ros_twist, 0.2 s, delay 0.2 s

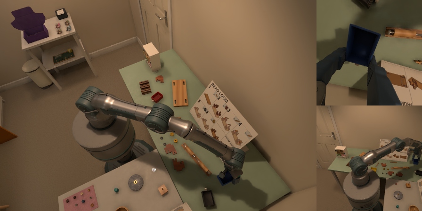R 239 -747 92, 9 -5 -99, 47 88 0, 56. Base. Camera -147 -691 1164, 39 41 -82, 61 -78 -10

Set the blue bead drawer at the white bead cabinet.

twist: {linear: {x: 0.137, y: 0.218, z: 0.028}, angular: {x: 0.31, y: 0.09, z: 0.69}}
gripper: {position: 0.046}
cmd_vel: {linear: {x: 0.000, y: 0.000}, angular: {z: 0.00}}
